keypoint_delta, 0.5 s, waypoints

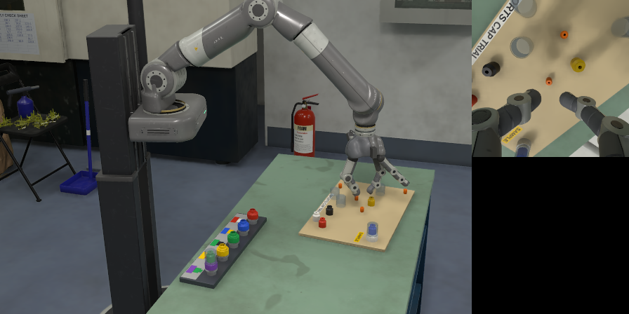R 360 808 1745, 2 100 0, 96 -2 27, 23, tips 0 -24 176, 30 125 157, 0 22 178, -30 123 159. Base. Camera 1718, -1 37 93, 100 3 0

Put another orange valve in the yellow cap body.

R500541500496500499504500501t500500500i500500500m500500500r500502498 B500500500
